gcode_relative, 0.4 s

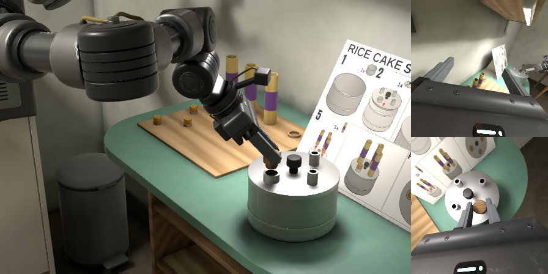R 516 -453 164, 62 -18 -76, -27 -96 0, 29. L 539 192 361, 75 -66 -7, -66 -75 -3, 110. Camera 55 -1461 734, 28 85 -44, 95 -32 -1

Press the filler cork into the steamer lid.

T1 G91 G1 X0.2 Y0.2 Z-10.0 A0.0 B0.0 C0.0 S0.3
T2 G91 G1 X0.0 Y0.1 Z0.0
